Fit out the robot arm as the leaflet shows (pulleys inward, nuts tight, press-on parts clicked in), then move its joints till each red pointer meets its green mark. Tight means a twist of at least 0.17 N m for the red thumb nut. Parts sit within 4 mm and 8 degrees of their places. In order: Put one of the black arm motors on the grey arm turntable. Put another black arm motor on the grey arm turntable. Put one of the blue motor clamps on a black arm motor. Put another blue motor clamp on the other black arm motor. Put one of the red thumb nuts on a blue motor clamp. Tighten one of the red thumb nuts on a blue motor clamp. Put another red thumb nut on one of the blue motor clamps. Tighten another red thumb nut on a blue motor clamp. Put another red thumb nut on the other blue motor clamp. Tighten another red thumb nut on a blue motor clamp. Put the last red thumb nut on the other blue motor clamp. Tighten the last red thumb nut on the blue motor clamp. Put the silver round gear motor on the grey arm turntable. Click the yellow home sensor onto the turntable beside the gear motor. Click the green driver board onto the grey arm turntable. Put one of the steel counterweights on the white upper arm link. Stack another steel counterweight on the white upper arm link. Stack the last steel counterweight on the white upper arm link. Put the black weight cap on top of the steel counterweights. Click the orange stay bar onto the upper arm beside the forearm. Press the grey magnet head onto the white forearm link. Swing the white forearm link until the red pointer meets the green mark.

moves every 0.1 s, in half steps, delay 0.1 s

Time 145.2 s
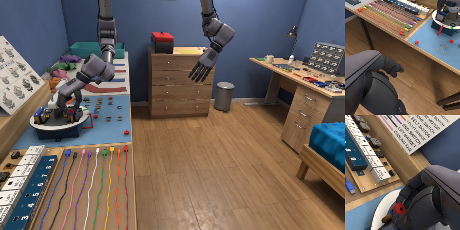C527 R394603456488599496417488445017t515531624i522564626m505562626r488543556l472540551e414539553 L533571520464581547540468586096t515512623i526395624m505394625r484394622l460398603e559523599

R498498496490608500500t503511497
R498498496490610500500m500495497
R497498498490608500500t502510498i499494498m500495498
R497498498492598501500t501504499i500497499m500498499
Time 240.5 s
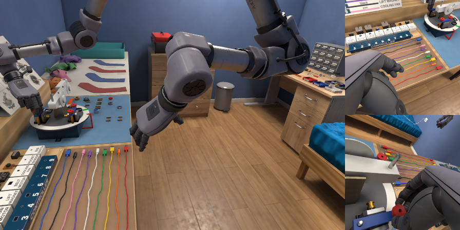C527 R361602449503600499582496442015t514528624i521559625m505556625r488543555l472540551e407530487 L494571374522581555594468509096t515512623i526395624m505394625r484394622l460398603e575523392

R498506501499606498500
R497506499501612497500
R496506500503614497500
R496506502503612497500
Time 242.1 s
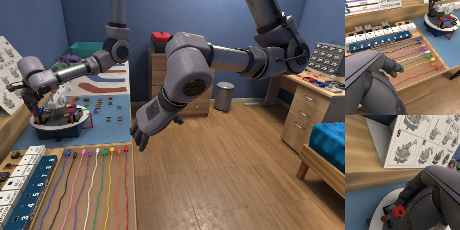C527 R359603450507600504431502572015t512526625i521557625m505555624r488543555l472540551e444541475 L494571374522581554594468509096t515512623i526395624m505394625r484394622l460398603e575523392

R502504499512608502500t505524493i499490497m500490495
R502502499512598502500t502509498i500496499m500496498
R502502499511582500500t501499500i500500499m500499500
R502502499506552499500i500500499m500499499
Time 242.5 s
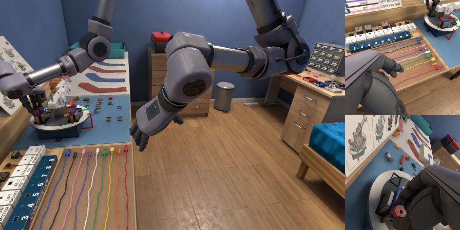C527 R360603450509599506500494600016t512526624i521558625m505557625r488543555l472540551e427537461 L494571374522581555594468509096t515512623i526395624m505394625r484394622l460398603e575523392

Rt501499500i500501500m500499499
Rt501499500m500500499
Rt501498500i500502500m500501499
Rt502495500i501508500m500508500r500499502l500499502
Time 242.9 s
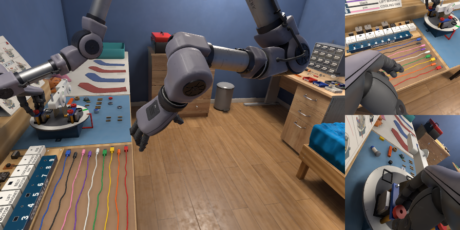C527 R360603450510599506515492598020t512524625i522559625m505559625r488543555l472540551e420534458 L494571374522581555594468509096t515512623i526395624m505394625r484394622l460398603e575523392

Rt502496500i501510500m500512500r500499505l500499504
Rt502500500m500510501r500499506l501498505
Rt501503499i500503500m500504500r500499505l500499505
R499498498499478498500t501504500r500499505l500499504
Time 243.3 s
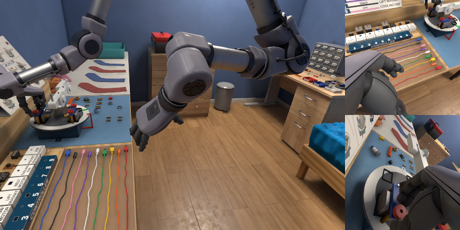C527 R360603450510599506515492599034t514521625i522569625m505570625r488542561l473538556e420534458 L494571374522581555594468509096t515512623i526395624m505394625r484394622l460398603e575523392

R499494492497448497500t501503500m500499500r500498504
R501496493492420497500r500499503
R501500497488402497500l500500501
R503502501488396498500r500500501
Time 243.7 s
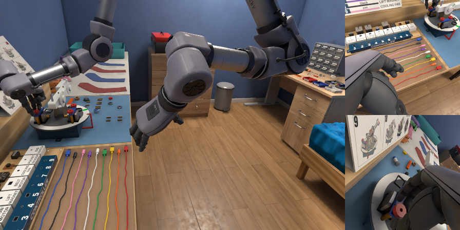C527 R359602449510599507479496598030t515524624i522569625m505569625r489540565l473538559e429537461 L494571374522581555594468509096t515512623i526395624m505394625r484394622l460398603e575523392

R503500501488394498500
R503500501488394498500
R501498502487392499500
R501500502487394499500
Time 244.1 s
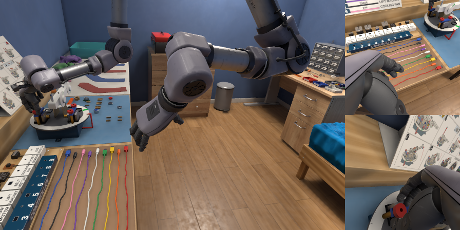C527 R360602449508600505411505544030t515524624i522569625m505569625r489540566l473538560e446541476 L494571374522581555594468509096t515512623i526395624m505394625r484394622l460398603e575523391

R501500502487394499500
R501498502486392497500
R499498503486394497500
R499498503486394497500
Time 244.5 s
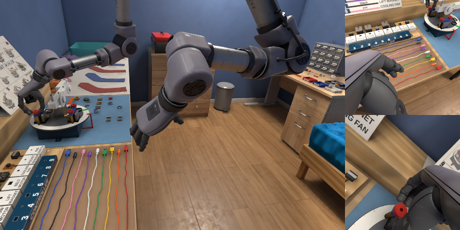C527 R360602449507600503404507475030t515524624i522569625m505569625r489540566l473538560e448539497 L494571374522581555594468509096t515512623i526395624m505394625r484394622l460398603e575523391

R499498503485392496500
R499498503485392496500
R498498501487394495500
R498498501487394495500
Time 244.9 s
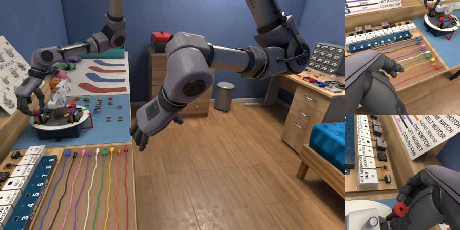C527 R360602450508600500461503408030t515524624i522569625m505569625r489540566l473538560e432532514 L494571374522581555594468509096t515512623i526395624m505394625r484394622l460398603e575523392

R496496500484392494500t500501500
R496496502486394493500t500504500i500497500m500496500
R497496499487392495500t500505500i500496500m500495500
R499498498489402494500t500505500i500496500
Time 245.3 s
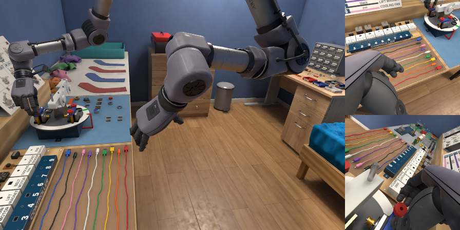C527 R360602450511599498539494408026t515526624i522567625m505567625r489540566l473538560e413529505 L494571374522581554594468509096t515512623i526395624m505394625r484394622l460398603e575523392

R499502498491414495500t500505500i500496500m500495500
R499502498498466496500t500502500i500499500m500499500
R502500499506530498500t501511497i500496499m500496498r500500498l500500499
R503502503509576500500t502520493i499492497m500493496r500500497l500500497
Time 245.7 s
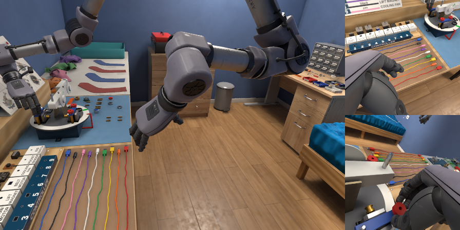C527 R360603449513599499572490431020t515529625i522565625m505563625r489540566l473538560e403528487 L493571374522581554594468509096t515512623i526395624m505394625r484394622l460398603e575523392

R503500501512598502500t503521492i499491497m500492496
R504500498512604502500t503520493i499489497m500491497r500500497
R504500498510608502500t504520493m500491497r500500497l500500498
R504500498511608504500t504521493i499489497m500491497l500500498
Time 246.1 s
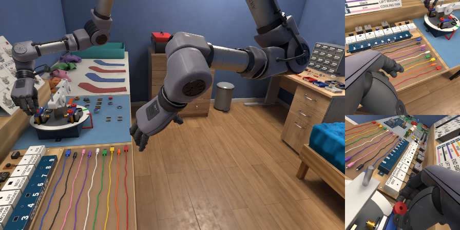C527 R360603450511599500508499400016t514532624i522563625m505561624r489540562l473538557e415529507 L494571374522581555594468509096t515512623i526395624m505394625r484394622l460398603e575523391

R504500498511608504500t504521493i499490497m500492497r500500497l500500498
R503500497509608505500t504519494i499491498m500494498l500500498
R503500497511608504500t504517494i499492498r500501497l500501498
R503500497512608503500t504516495i499493498m500495499l500501498
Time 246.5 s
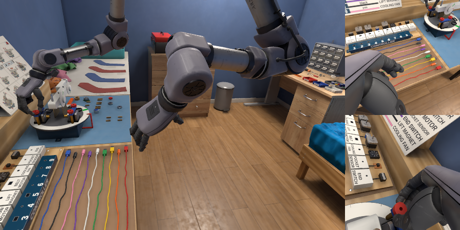C527 R360603450509600499433505426016t514531624i522563625m505561624r489540559l473538554e435533512 L494571374522581555594468509096t515512623i526395624m505394625r484394622l460398603e575523392

R500500496513608505500t503514496i500494498m500496499r500501498l500501498
R500500496513608505500t503513496r500501498
R500500496513608505500i500495499m500497499r500501499l500501499
R498500496514608503500t503512497i500496499r500501499l500501499
